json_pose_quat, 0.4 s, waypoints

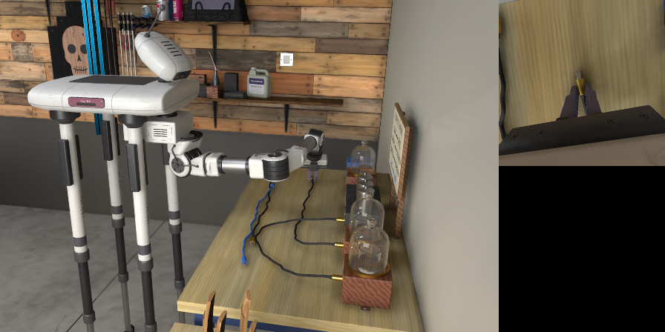R 695 358 17, -4 37 -93, 99 11 0, 14. Base. Camera 822 -1597 728, -20 93 -32, 98 21 1
{"arm": {"position": [0.695, 0.358, 0.017], "rotation": [0.142, -0.654, -0.732, -0.127], "gripper": 0.014}, "base": [0.000, 0.000, 0.000]}

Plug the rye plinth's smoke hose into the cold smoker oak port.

{"arm": {"position": [0.701, 0.330, 0.069], "rotation": [0.133, -0.700, -0.688, -0.138], "gripper": 0.000}}
